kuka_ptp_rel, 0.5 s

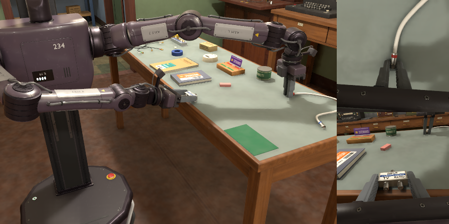R joints 77 -20 -104 78 0 -6 -99, 274 451 815, -8 97 -23, 100 9 0, 54. L joints -63 126 -20 25 -13 76 11, 422 795 813, 1 7 -100, 99 -17 0, 12. Torso joints 507. Camera 1216 -47 1312, -81 35 -47, 41 91 -2

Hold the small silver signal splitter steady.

R: PTP_REL {A1 2.61, A2 0.68, A3 2.84, A4 2.20, A5 -2.29, A6 -0.97, A7 1.53}
R: GRIP(44.4)
L: PTP_REL {A1 6.07, A2 1.81, A3 -4.53, A4 2.82, A5 -2.25, A6 1.11, A7 -1.90}
L: GRIP(0.0)
